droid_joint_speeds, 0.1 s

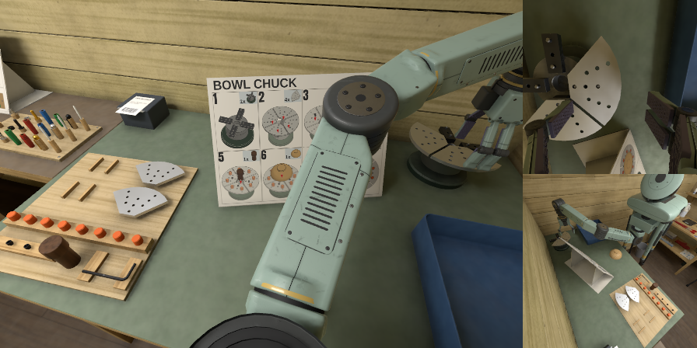R joints 20 110 86 56 76 104 29, 637 -482 995, 1 0 -100, -96 29 -1, 98. Torso joints 599. Base. Head -2 45. Camera 237 -3 1331, 71 -2 -71, -3 -100 0

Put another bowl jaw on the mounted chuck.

[-0.85, 0.12, -0.41, 1.13, -0.34, 0.05, -0.20, 0.11, -0.001, 0.000, 0.000, 0.00, 0.00, 0.00]
